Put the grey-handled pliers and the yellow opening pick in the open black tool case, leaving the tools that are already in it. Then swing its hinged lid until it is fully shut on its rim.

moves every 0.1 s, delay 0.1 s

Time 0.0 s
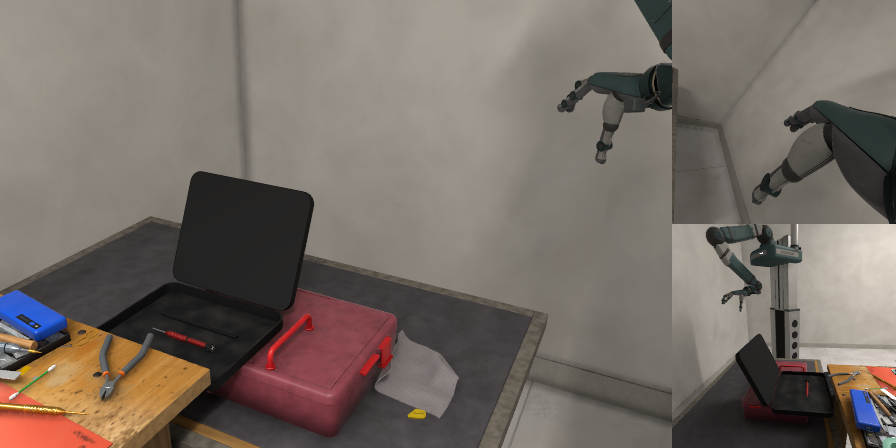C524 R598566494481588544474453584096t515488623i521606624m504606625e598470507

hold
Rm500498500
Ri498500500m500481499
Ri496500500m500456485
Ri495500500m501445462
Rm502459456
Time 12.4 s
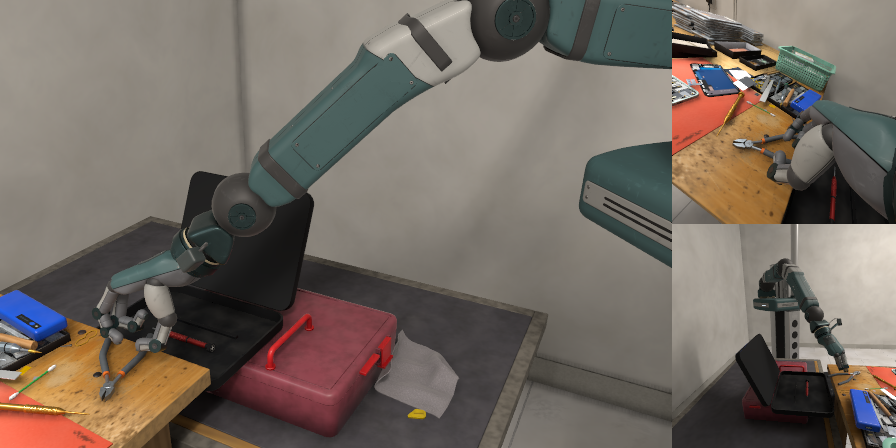C524 R434614411481592466408495538010t518529606i518565607m506543574e542515424

hold
R501506501
R502512501
R501513500
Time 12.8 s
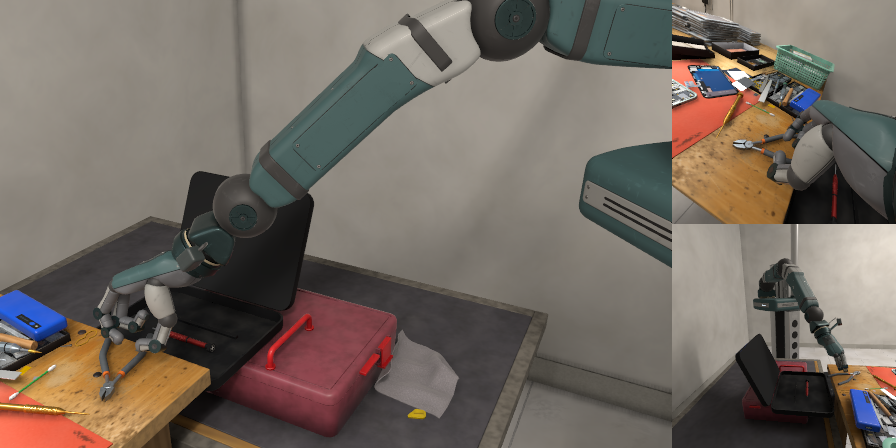C524 R434615411481592466408496539010t518529606i518565607m506543574e542515425

R500512500
R500509500
R501507500
R500503500
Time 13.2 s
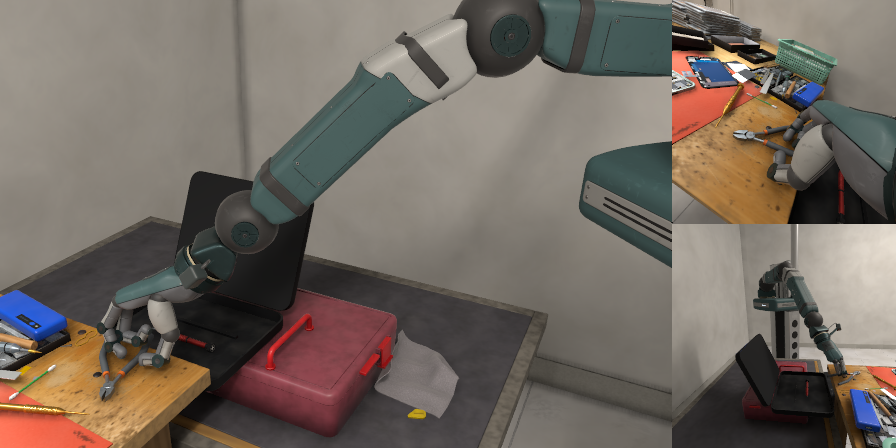C524 R435620411481592466408496539010t518529606i518565607m506543574e541520425

R500501500
hold
hold
R500501500502498499500t500501500i500499500
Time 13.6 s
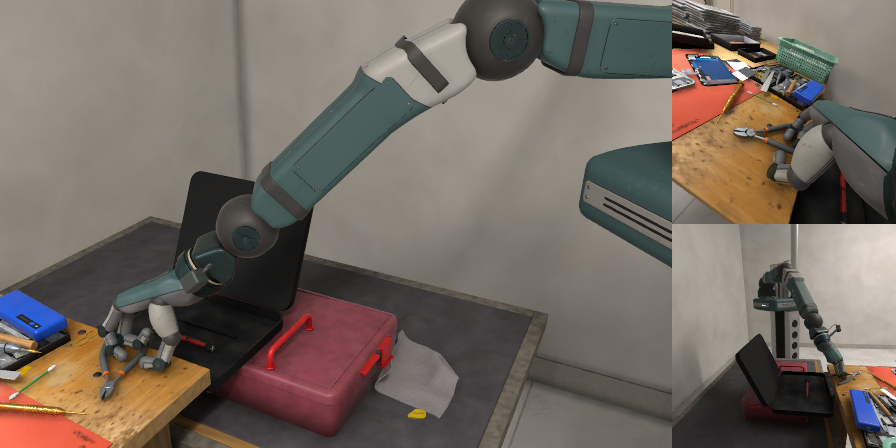C524 R435621411481592466408496539010t518529606i518565607m506543574e541520424

R500502500506494497500t500506498i501495498m500500498
R500502500508491496500t501511496i502490495m500500497
R499502500508491497500t501513495i502488494m500500497
R499502500508491498500t500509497i501492497m500500497
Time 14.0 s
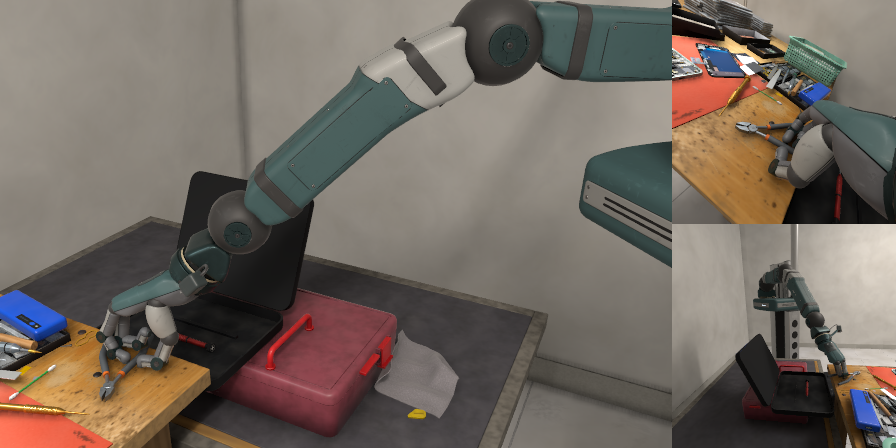C524 R435622411489596474404497528000t519537603i519558604m506543571e541522424

R500503500508490498500t500504500i500496500m500500497
R500504500508490498500t499499501i500500501m500500497
R500506500508491498500t499496502i500502502m500500497
R501506500506493499500i499503502m500500497
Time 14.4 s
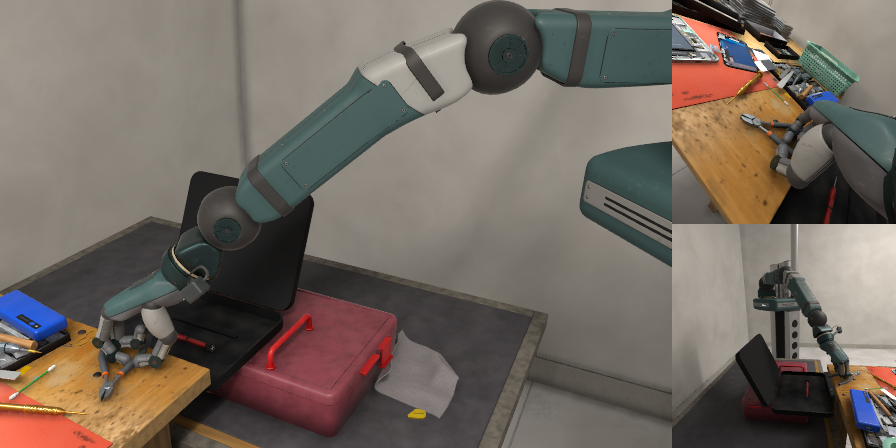C524 R435622411494599484401496514000t519537603i519558605m506543568e541525424

Rt498495503m500501498
R501506500t498498503i499501502m500501500
Rm500500502
R501506501500500499500t499498503m500500504
hold
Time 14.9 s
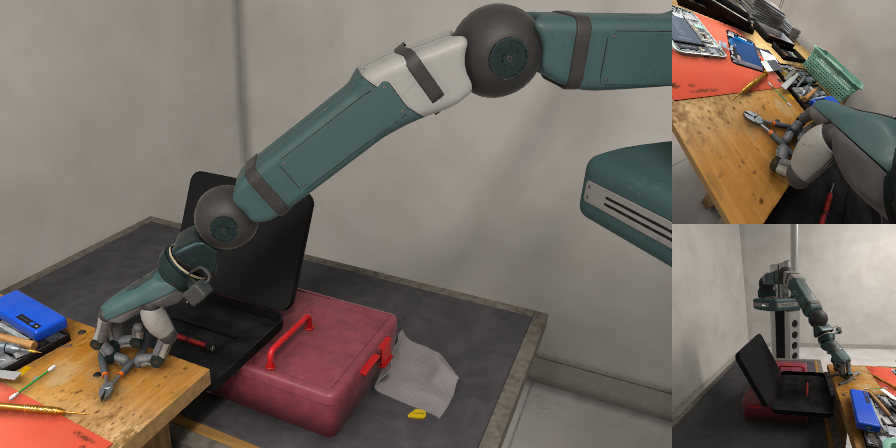C524 R435622411495599487401496511000t519537604i519558606m506544567e541525424

Rm500500503
Rt499501501i500499500
Rt499506498i501494497m500500499
Rt500511495i502489494m500500497
R501506500t500511494i502489494
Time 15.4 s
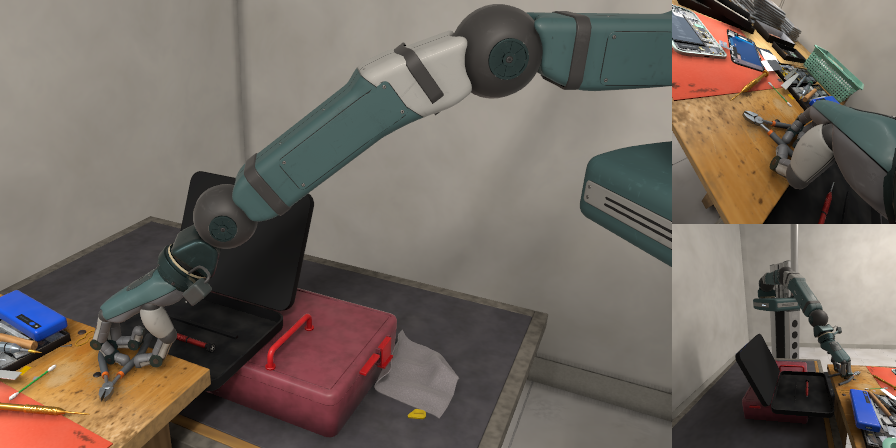C524 R435622412495599487401497511000t519538603i519557605m506544570e541525424

Rt500512495i502489495m500500497
Rm500500497
Ri502489495m500500497
Rm500500497
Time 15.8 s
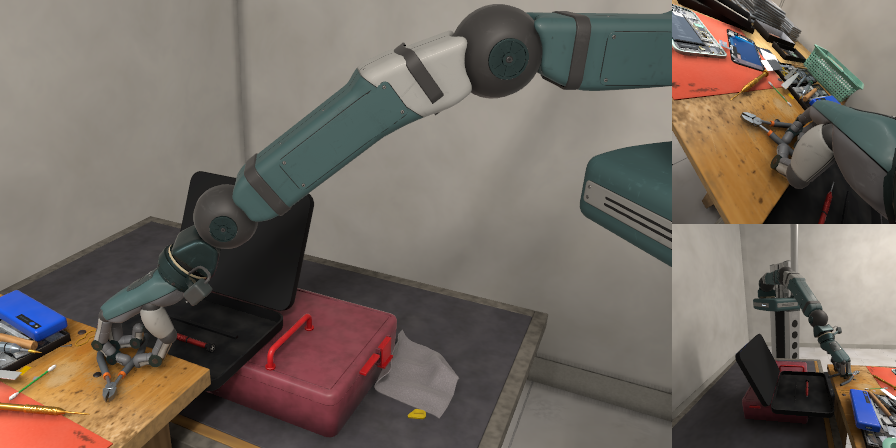C524 R435622412495599487401497511000t519539604i519556606m507544566e541525424

hold
R501506500
Rt501512494i502488494m500501499
hold
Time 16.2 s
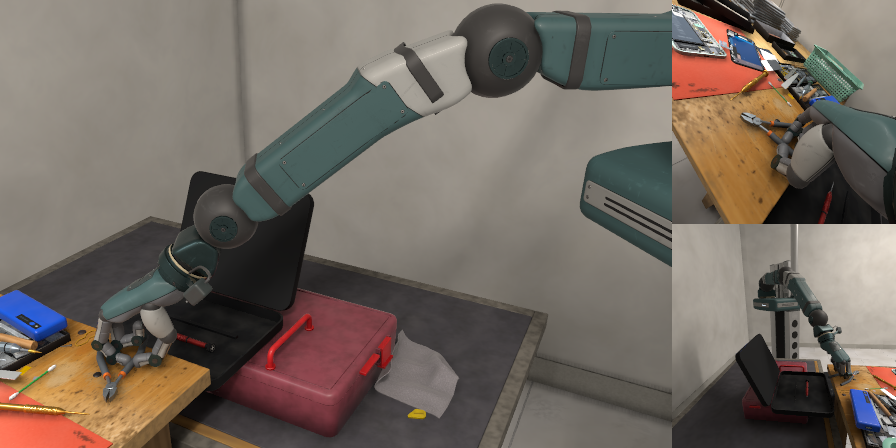C524 R435622412495599487401496511000t519539604i519556606m507544563e541525424

hold
R501501500
R501495500
R501490500
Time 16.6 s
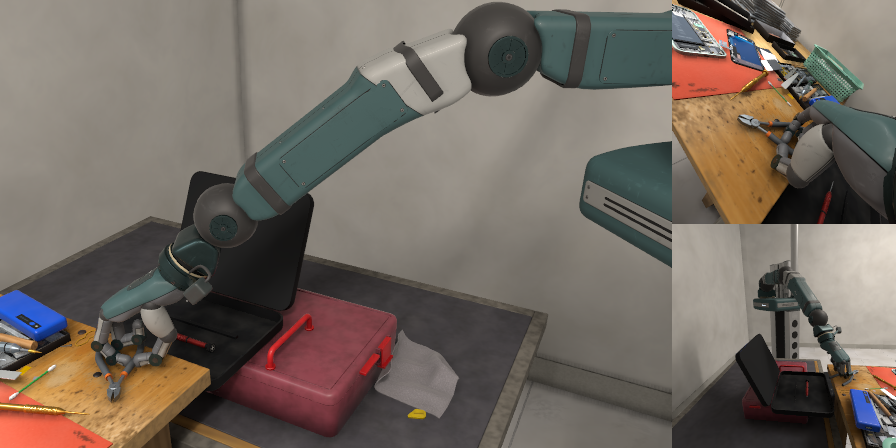C524 R435622412496599487401497511000t519539604i520556607m507545563e541524424

R500486499
R500487499
R500490500
R500493501
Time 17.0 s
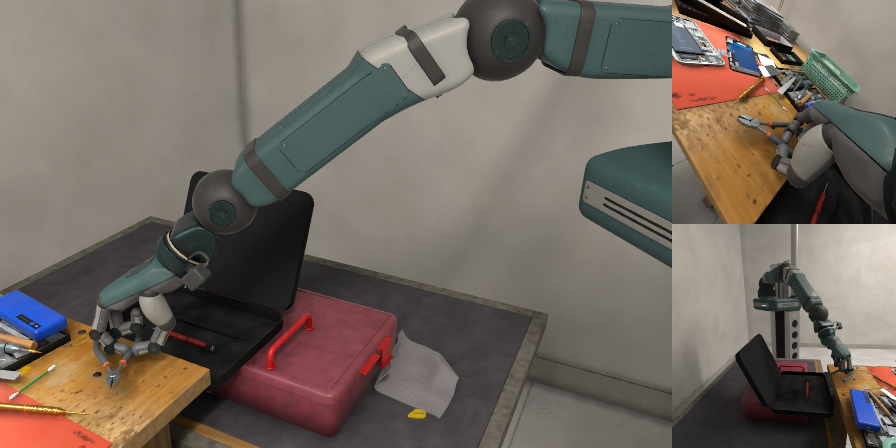C524 R435617411496599487401497511000t519539605i520556607m507545563e541520424

R500496500
R500498500
hold
hold
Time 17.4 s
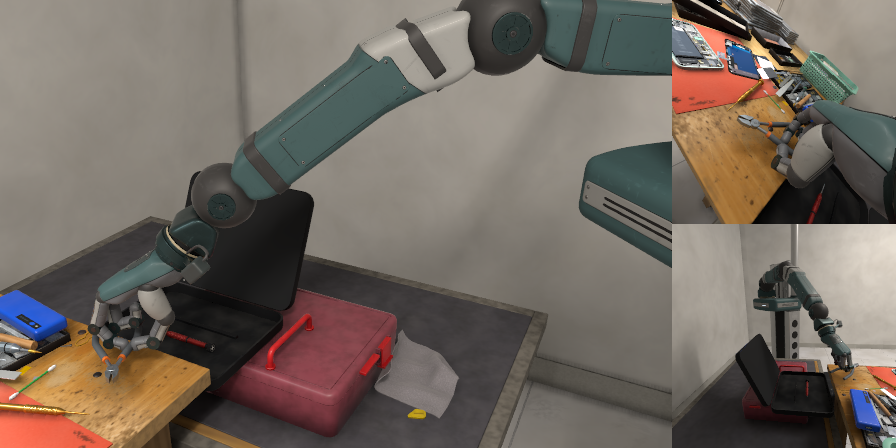C524 R435615412496599487401497511000t519539605i520556607m507545563e542519424

hold
R508500510501500501500
R516500520502500502500
R522499528503500502500
R525499532504500501500
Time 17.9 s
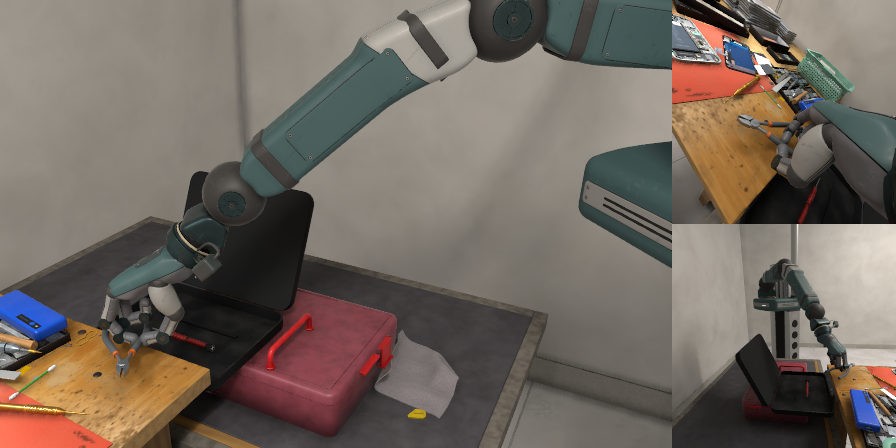C524 R439615417494599489401495511000t519539605i520556607m507545563e543511427

R526500535504501501500
R527500536504501501500
R527500536504501501500
R527500536504502501500
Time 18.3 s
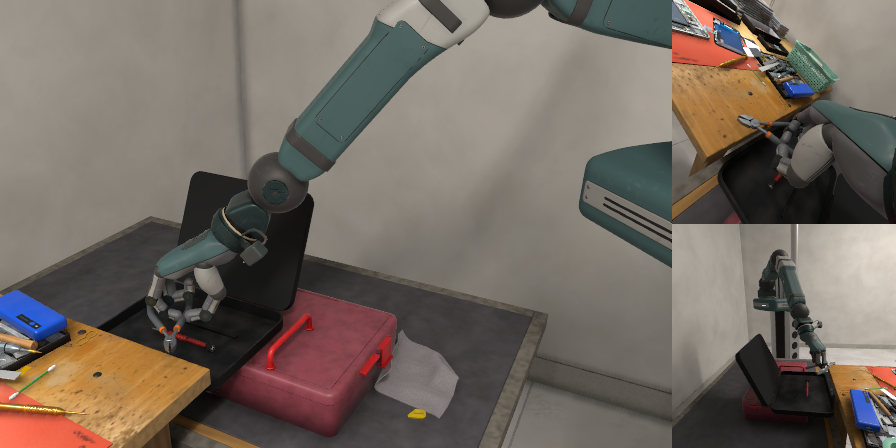C524 R451615432491600495401492512000t519539605i520556607m507545563e546501433

R525502534504502501500
R523507530504501501500
R517515523503501501500t502513493
R510521514
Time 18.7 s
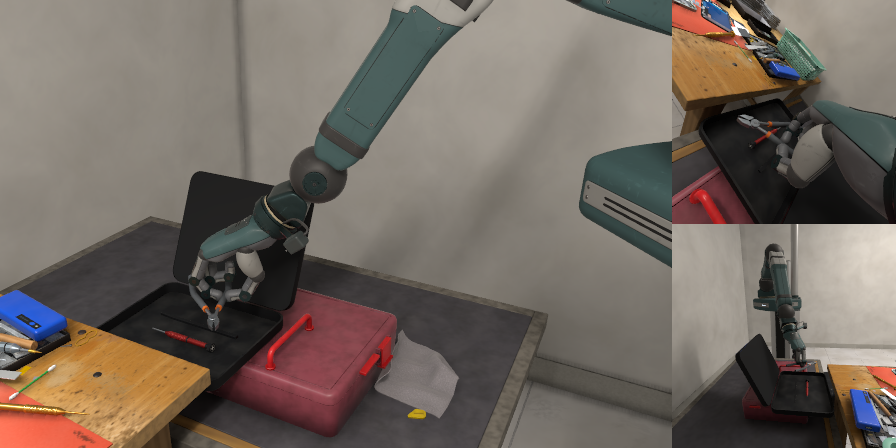C524 R460617444490599500401490513000t519539605i520556607m507545563e547497438

R505521507
R502516503
R501509502500500500500
R500504501
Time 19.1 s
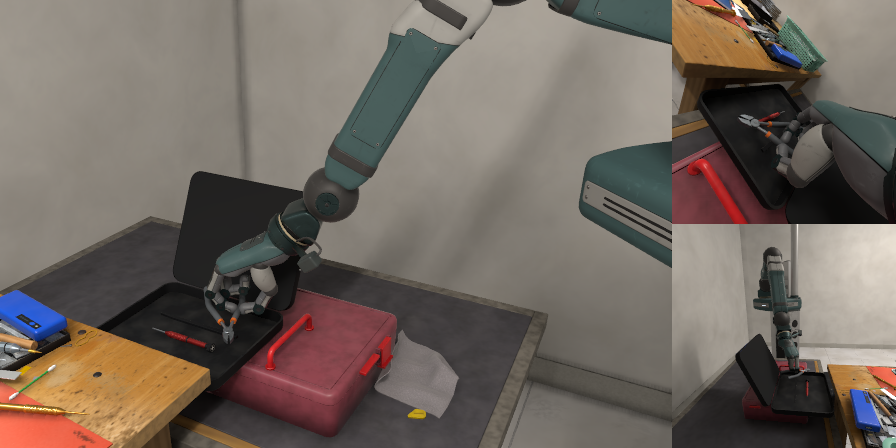C524 R463625448489599502402489514000t519539605i520556607m507545563e546503440

hold
hold
hold
R499505499
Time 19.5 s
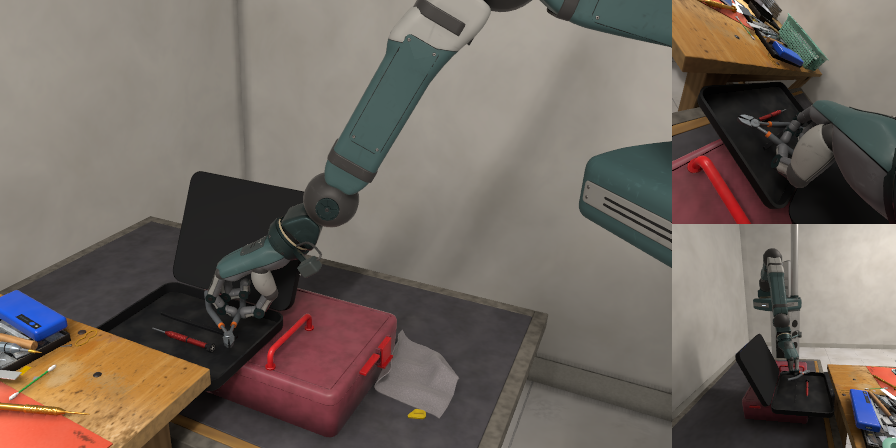C524 R463626448489599502402489514000t519539605i520556607m507545563e545504441

R499511497
R499511498
R500509499
R500508500
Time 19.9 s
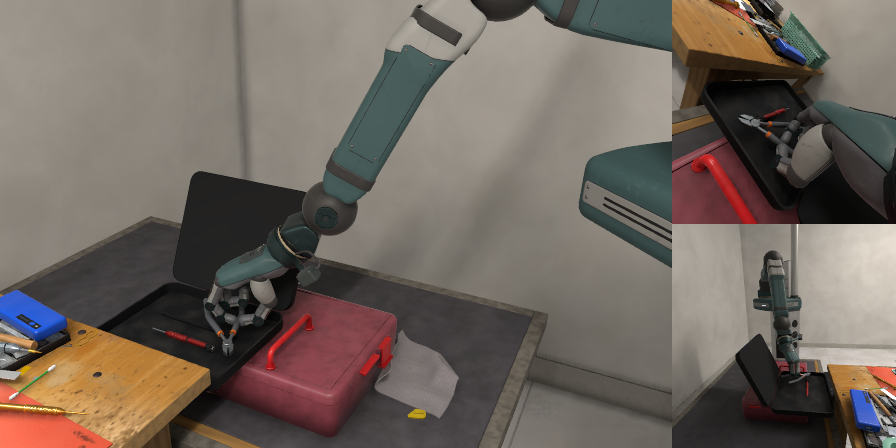C524 R462630448489599501402489514000t519539605i520556607m507545563e545507440

R500507500
R500505500
R500504500t503512492
hold
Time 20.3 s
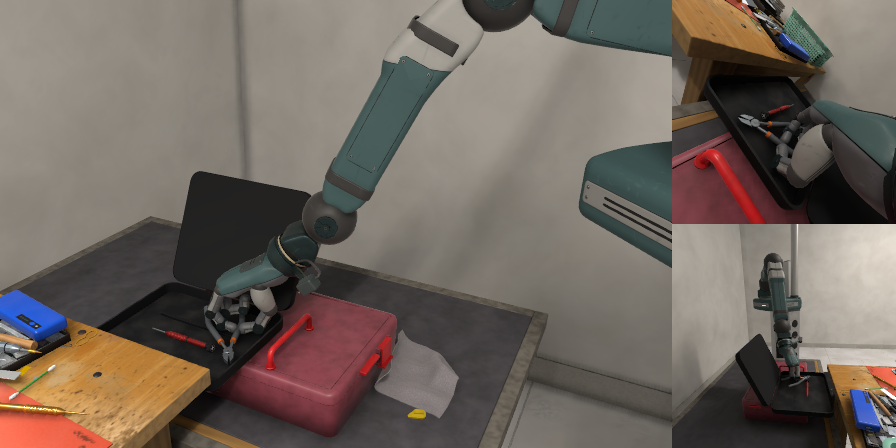C524 R462633448489599501402489514000t519539605i520556607m507545563e544510440

hold
hold
hold
Rt501509495i500491495
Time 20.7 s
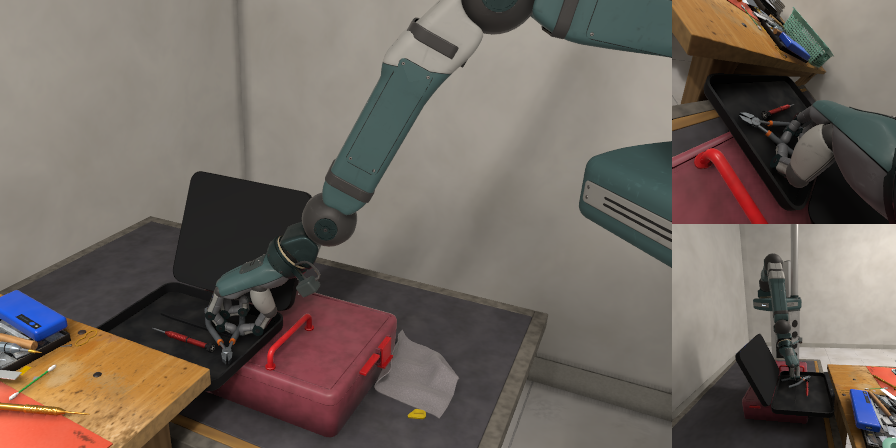C524 R462633448489599501402489514000t520539605i520556607m507545563e544510440

Rt501503499i500497499
Rt500499500i500501500
Rt500497500i501503500
Rt500495501i500504499
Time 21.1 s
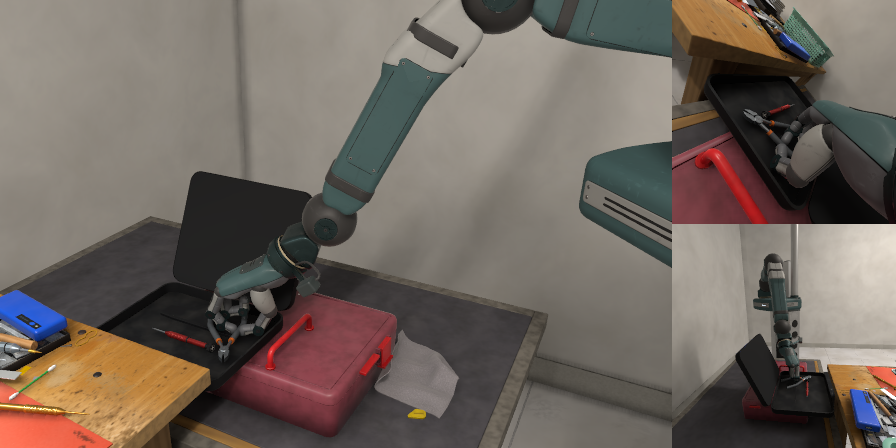C524 R462633448489599501402489514000t520538605i519557608m507545563e544510440

Ri500503500
Rt500498500m500500501
Rt499498500i500502501m500499505
Ri499501500m500500506
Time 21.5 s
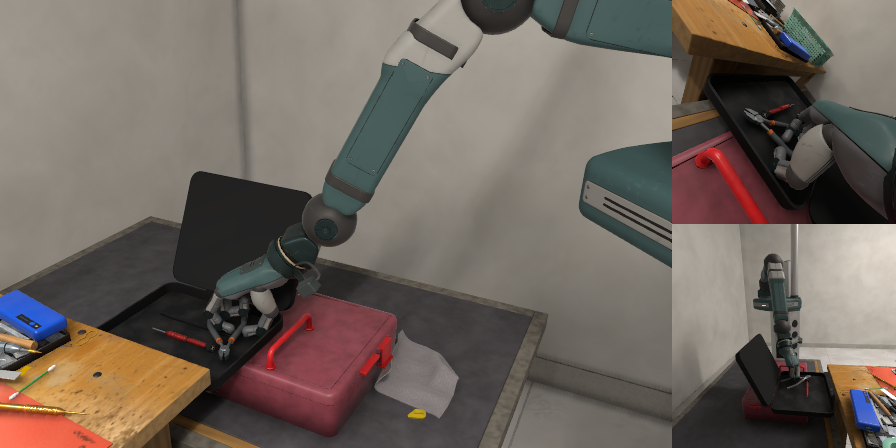C524 R462633448489599501402489514004t520534606i519561607m507545563e544510440

R501499500i499501500m500500506
R501498500t499499500m500500505
R501493500500500502500m500499504
R501486500501500505500t499498501
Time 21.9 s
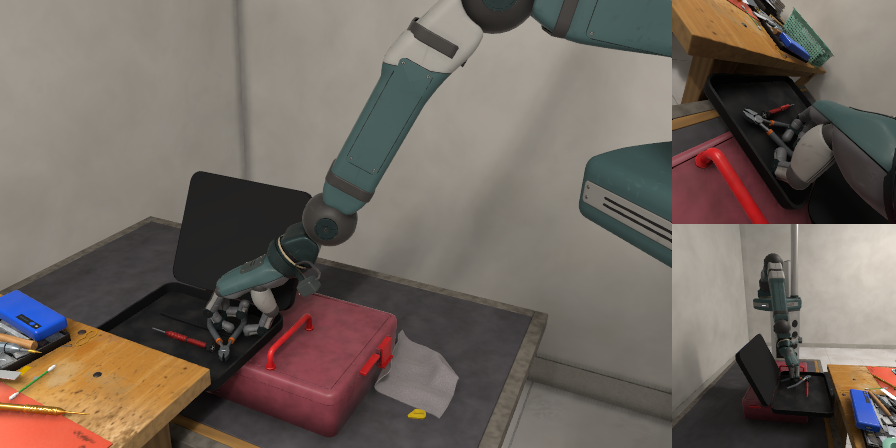C524 R462633448489599501402489514005t518533606i519562607m507544570e544510440

R502477500501500508500
R506473498501500511500m500500501
R518476494502499514500i499500500m500500501
R531483490502499515500m500500501
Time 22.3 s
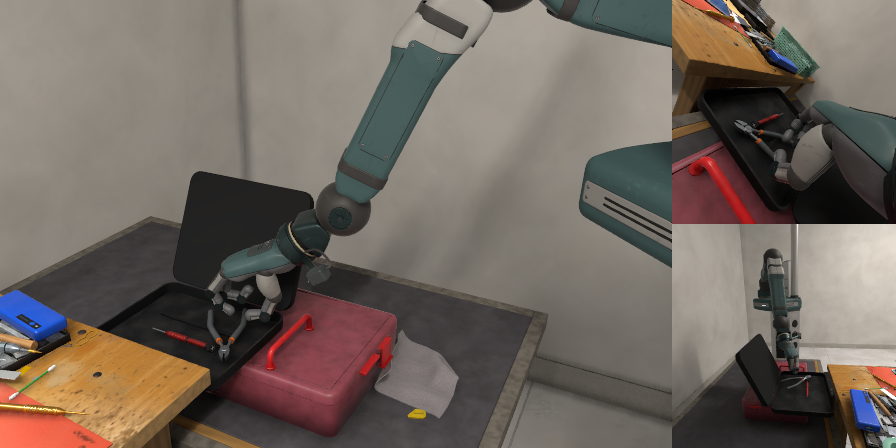C524 R463624448478598503403478514007t518531606i518562607m507543573e546503440

R543492486502498514500m500500501
R549501484501498512500
R552506483501498509500
R552506483501498506500
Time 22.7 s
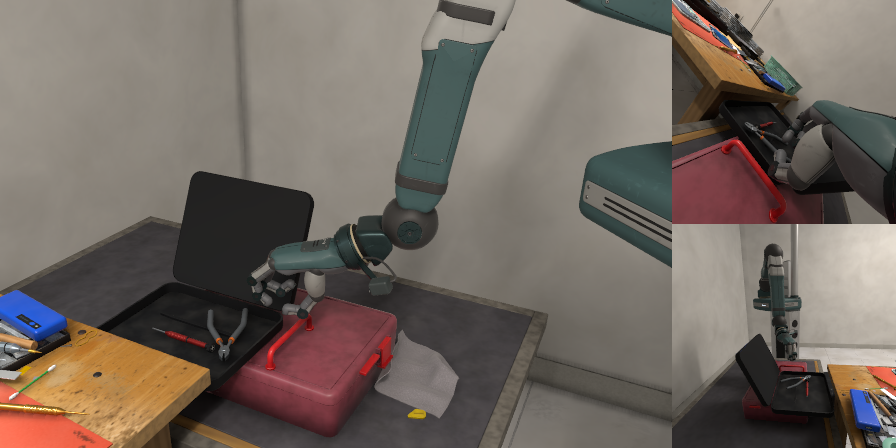C524 R479620442459591505410458510007t518531607i518562607m507543574e547498438

R553506482500497503500
R552507482500497500500
R549511483500497495500
R545516485499497491500
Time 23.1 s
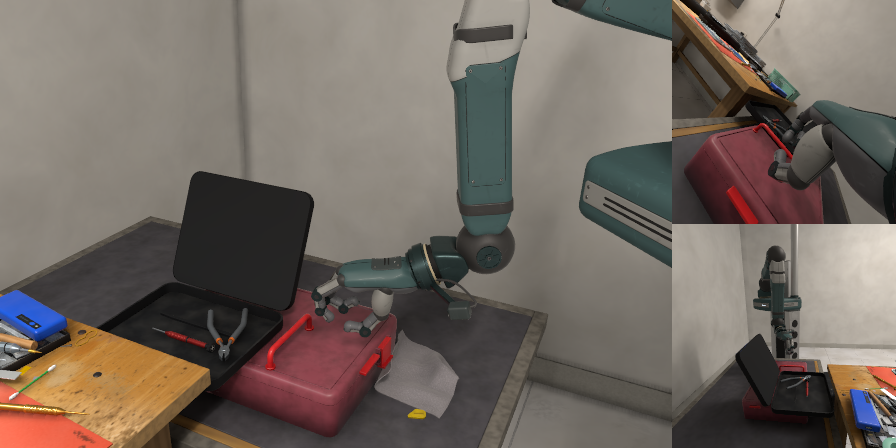C524 R501622435453588504412453507007t518531607i518562607m507543574e546500435

R537523487499497488500
R528527490499498486500
R519526492499498486500
R513522494500498488500
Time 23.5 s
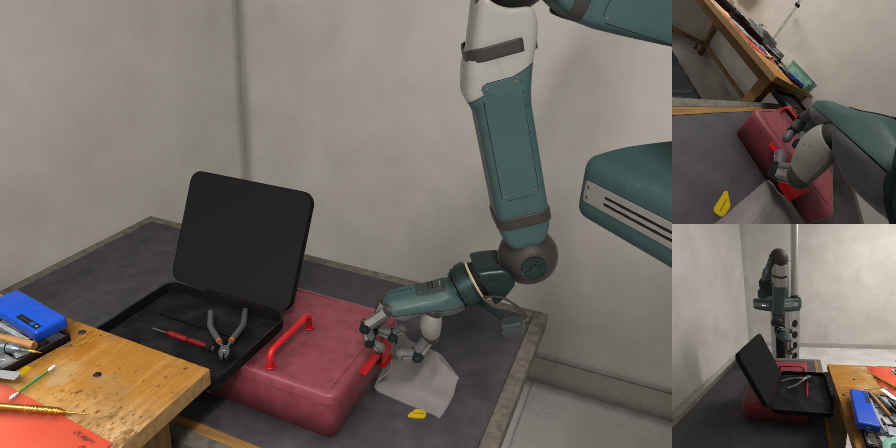C524 R519633429471596501404471503007t518531607i518562607m507543574e544504432

R508517497500499491500
R505512498500500494500
R503507499500500496500
R502503499
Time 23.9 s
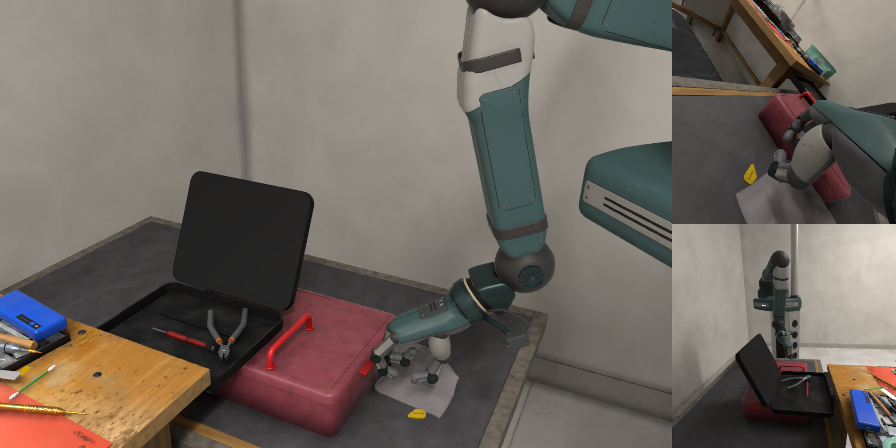C524 R522639428481598500402481502007t518531607i518562607m507543574e544506431

R501501500
hold
hold
Rt500499500i500502500
R501502500497503500500t499492500i499509500
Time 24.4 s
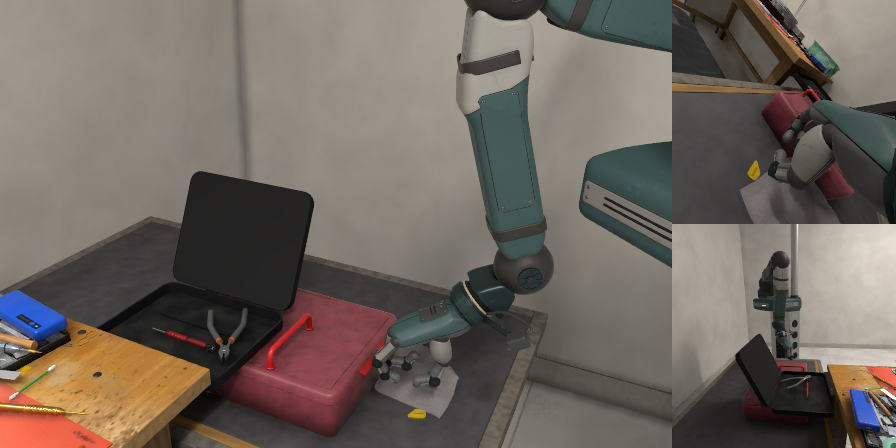C524 R523640428483599500401483502007t518531607i518562607m507543574e544506431

R502504500493507500500t499492500
R503505500491510500500
R504506500490511500500
R505507501489511500500
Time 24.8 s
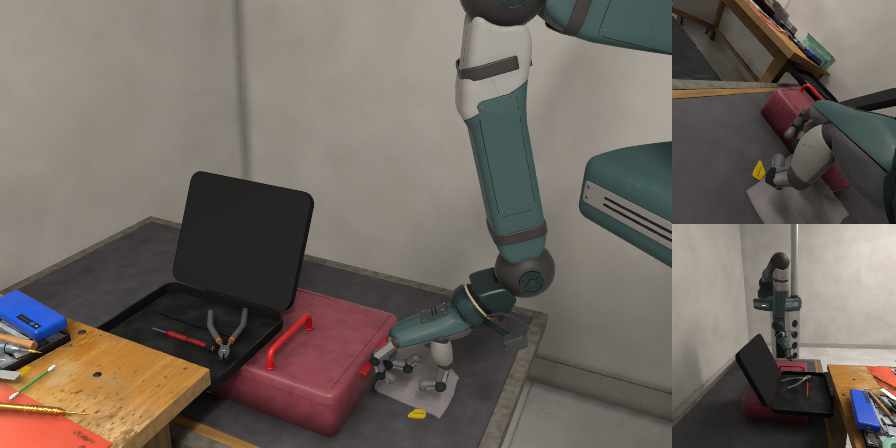C524 R524642427483598494402484512019t517524607i517571608m507543574e543508431

R505507501488512500500
R504507500488512500500
R504507500488512501500
R504507500489512501500
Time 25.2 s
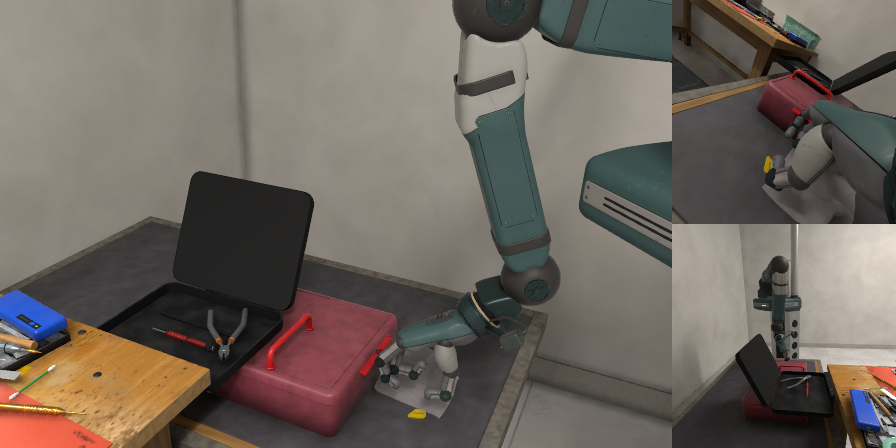C524 R526645427481596480406488532019t517523607i517571608m507543574e542513433

R505507500489511500500
R505507500490510500500
R504508501492509500500
R503511501494506500500
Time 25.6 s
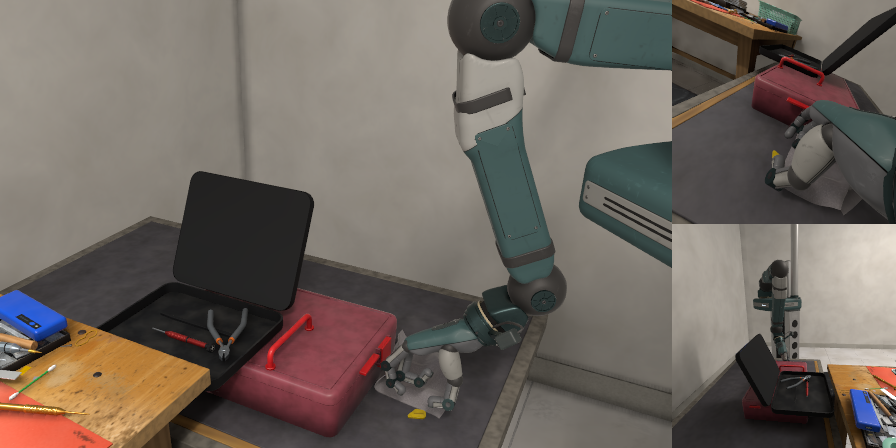C524 R527647426476592468413494548019t517523607i517571608m507543574e542518433

R502513500496504500500
R501511500
R501509500499501500500
R500505501
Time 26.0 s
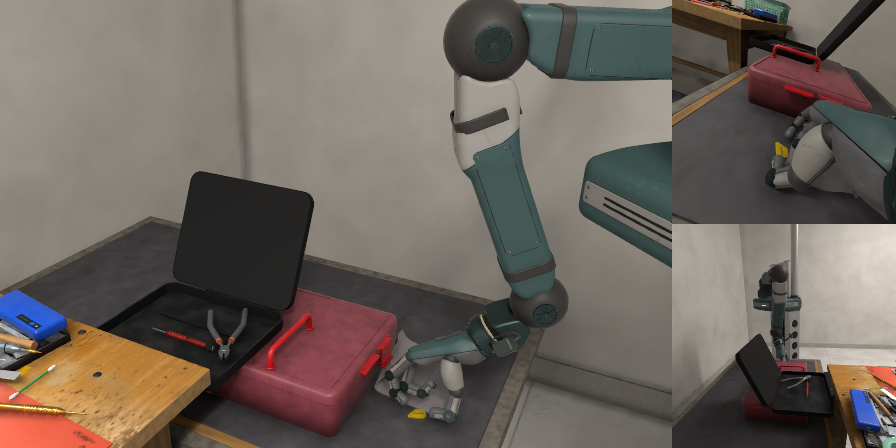C524 R528653426473589464416497554019t517523607i517571608m507543574e541525434

hold
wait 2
Rt500505500i500495500
hold
Ri501495500
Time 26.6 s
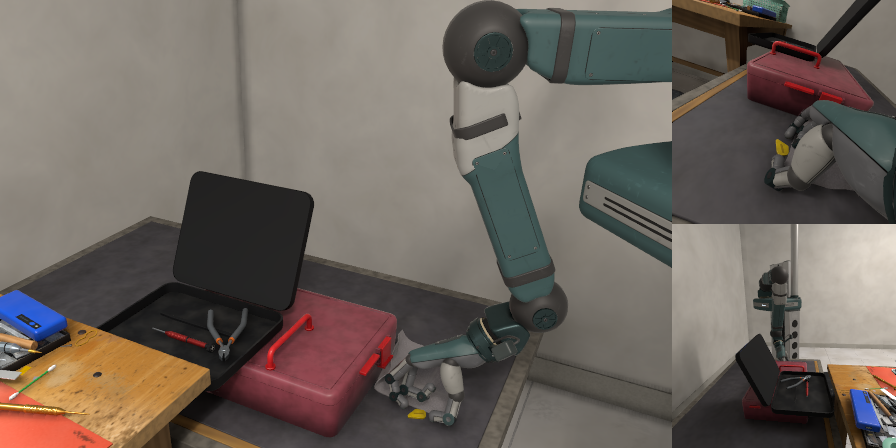C524 R528653426473589463416497555018t517523606i517570608m507543574e541525434

Ri501495500
Ri501495500
Rt499497500i500495500
Ri500495500
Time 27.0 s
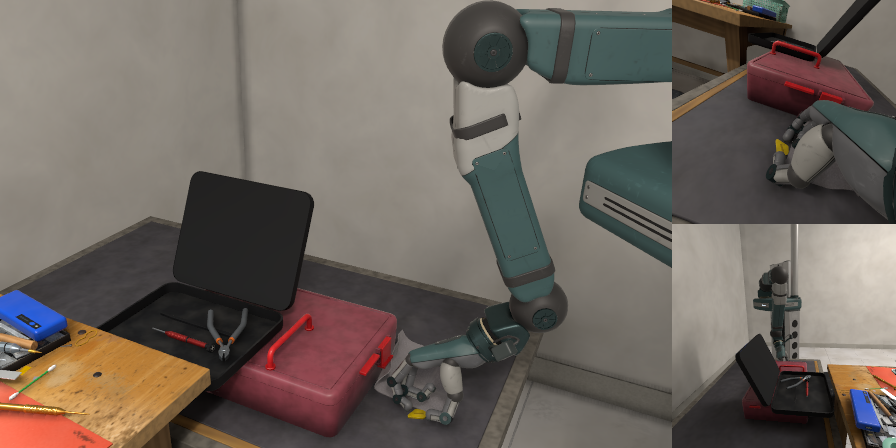C524 R528653426473589464416497555011t518528606i518563608m507543574e541525434

Ri500495500
Ri501495500
Ri501495500
Ri501495500
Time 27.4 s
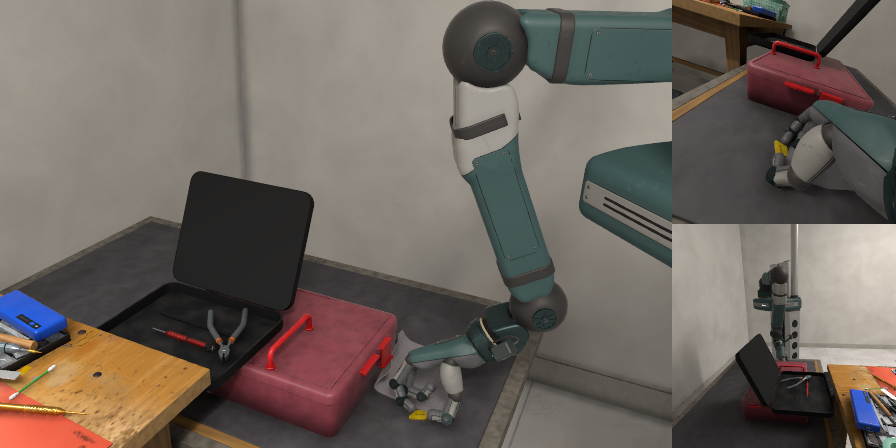C524 R528653426473589464416497555010t517526606i518558608m507543574e541525434

R500501500t500501500i500499499
R500502500t500504499i500498498m500500498
R500503500t500505499i500498497m500500497
Rt500505499i501495497m500500497
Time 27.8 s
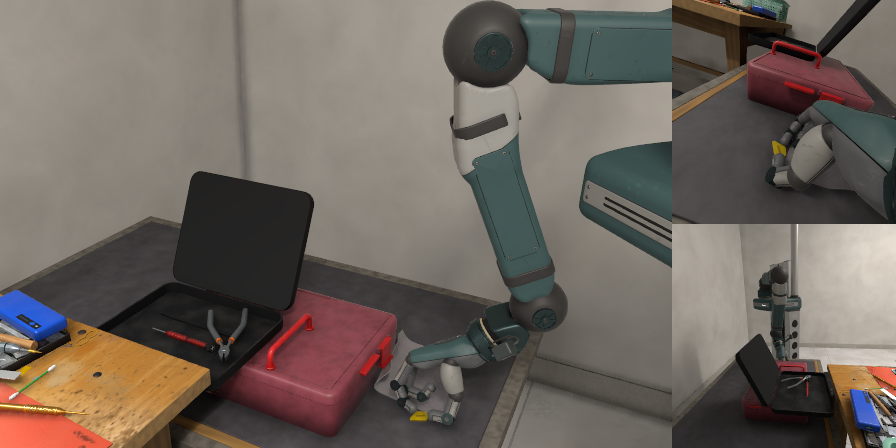C524 R528654426473589464416497555010t517525606i519557608m507543574e541525434

Rm500500497
Rt499502499m500500497
Rm500500497
hold
Rm500500497
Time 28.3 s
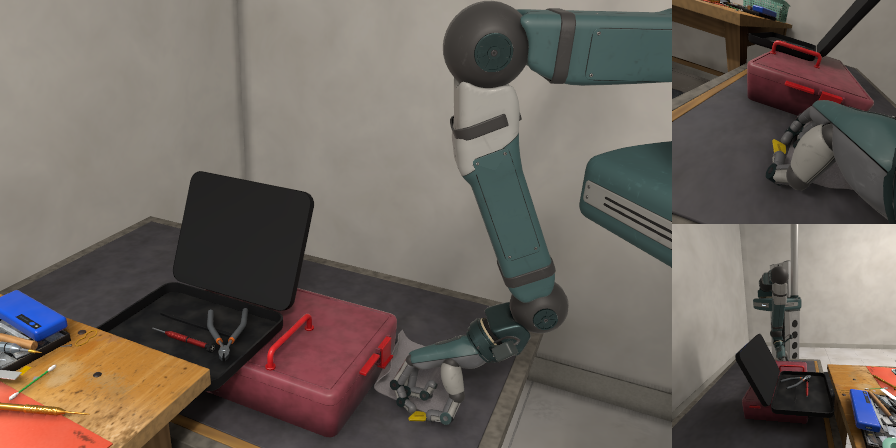C524 R528654426473589463416497555008t518528606i518558609m507544568e541525434

hold
Rm500500497
hold
Rm500501498
hold
R499500500
R499497500
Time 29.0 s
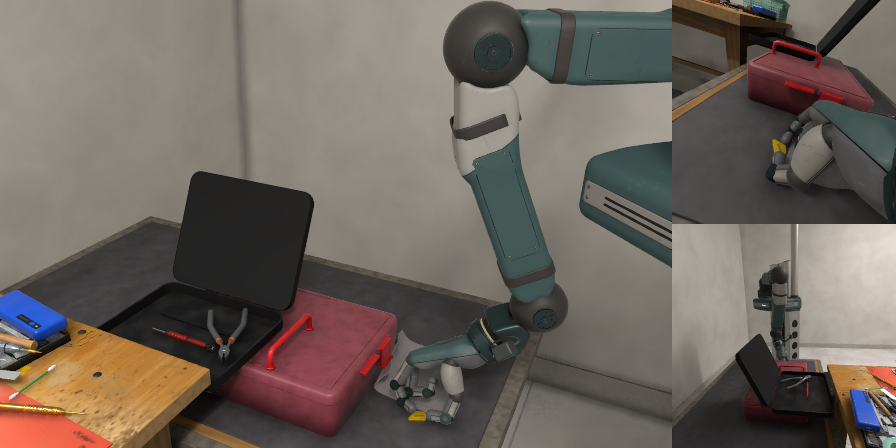C524 R528654426473589463416497555009t518527606i518558609m507544564e541525434

R500493500
R501490500t499501499i501495497
R500488500t499500499i501496498m500500501
R499487500m500500503
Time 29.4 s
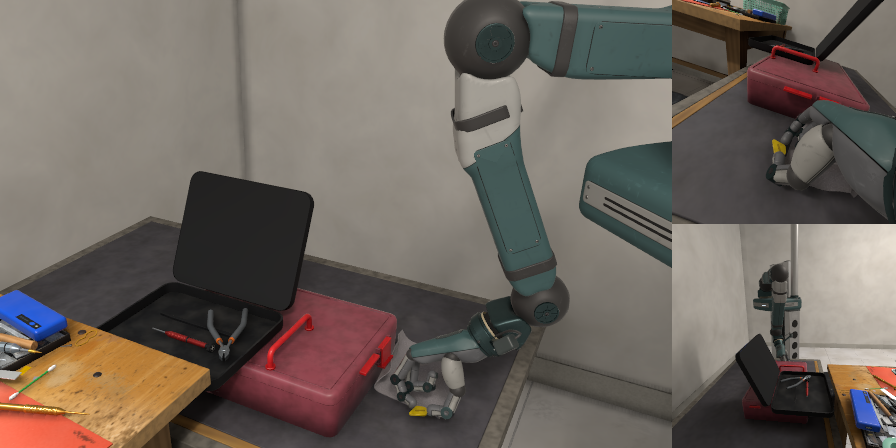C524 R528650426473589464416497555009t518527607i519558608m507545564e541522434

R500487500
R500488500t499501499m500499503
R500491500
hold
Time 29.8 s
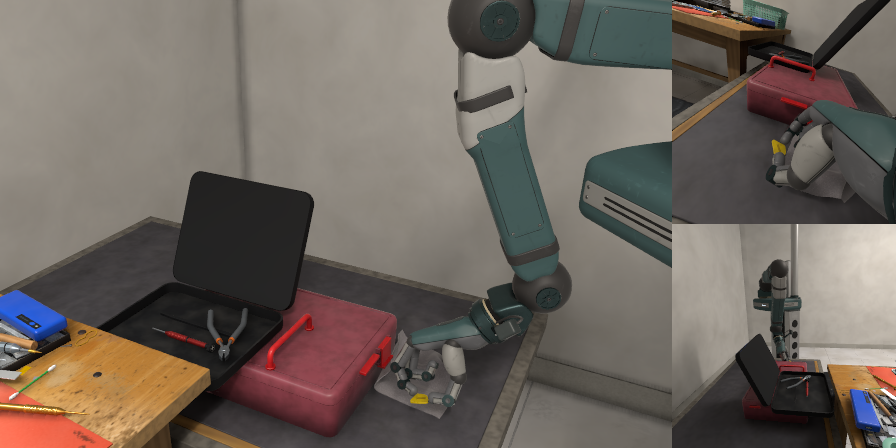C524 R528645426473589464416497555009t517526606i519557608m507544567e542517434

R501499500
hold
hold
R495488500500500501500
R489475500500500502500
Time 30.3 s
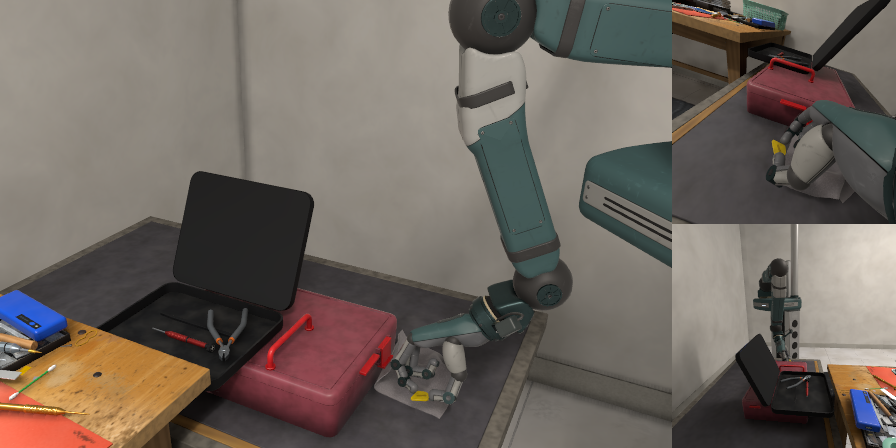C524 R528644426473589464416497555009t517526606i519557608m507543568e542516434

R482467500500499503500
R475464500500499504500
R465468500500499504500
R457474500500499504500
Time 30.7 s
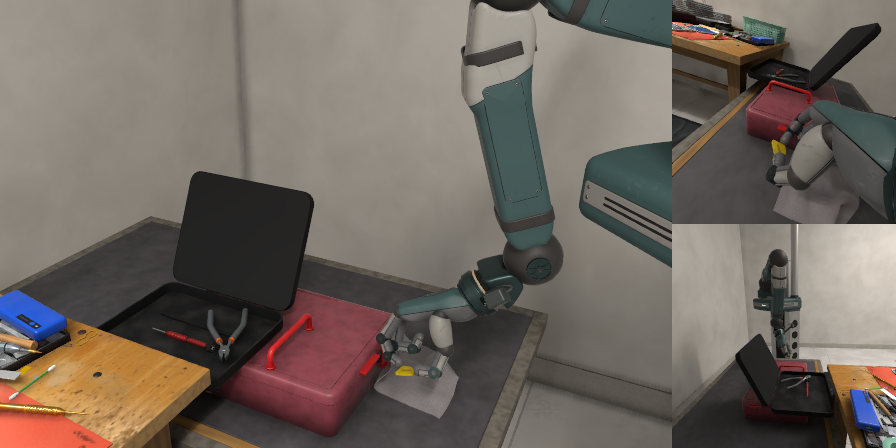C524 R520632426469588464416493554009t517526606i519557608m507543568e545502433

R452484499500499503500
R449491500500499503500
R447495500
R447495500500500502500
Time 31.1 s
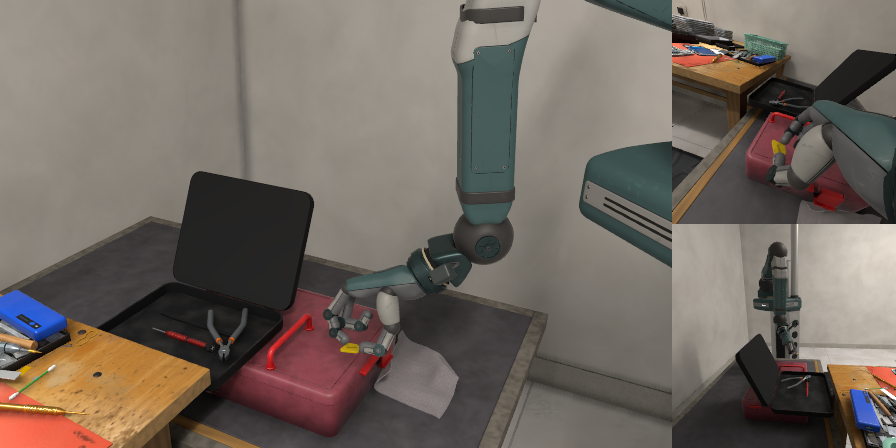C524 R500624426466587464416489553009t517526606i519557608m507543568e548495432

R448496501500500502500t500502499i500496498
R448496501500500502500t500503499m500501499
R448496501i501495498m500501498
R448496501t499503498i501494497m500500497
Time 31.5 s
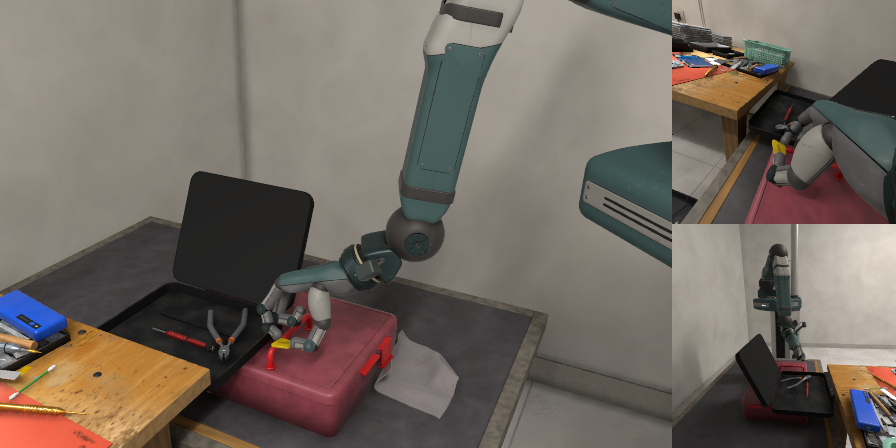C524 R477622426464586463416487553009t517527607i518557608m507544567e547498432

R449496501501500501500m500500497
R452499501i501494497
R460507501500500499500m500501498
R471517502500500496500
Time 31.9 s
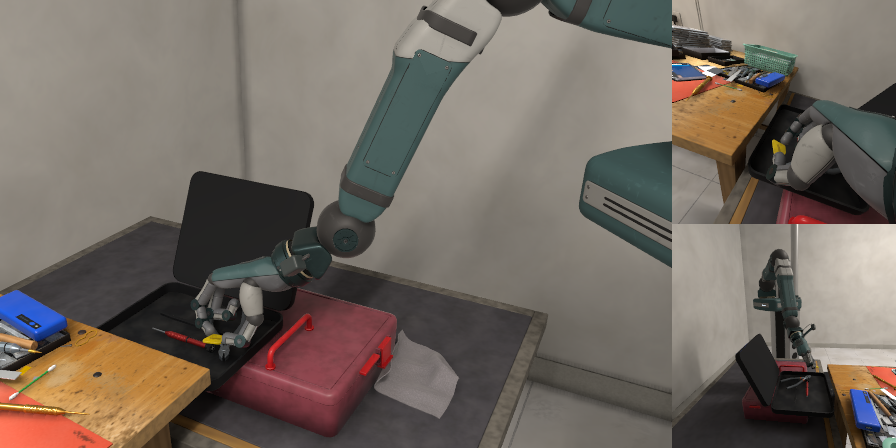C524 R453621426464586463416487552009t517527607i518558609m507544564e543508431

R484522502500500495500
R494523502500500496500
R499519501500500497500i501495497
R500514501500500497500t499501499i500496498m500500501
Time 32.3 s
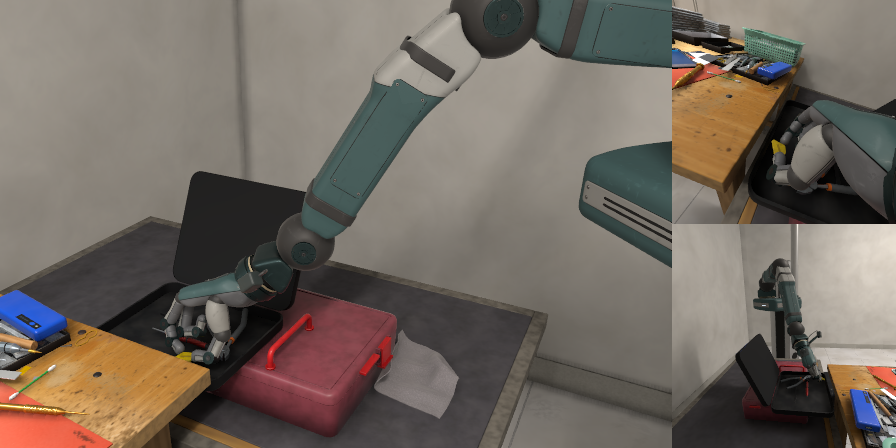C524 R447631426470588463415493552009t517527607i519558609m507545563e541518432

Rm500499503
R501502501m500499504
Ri501496498
hold
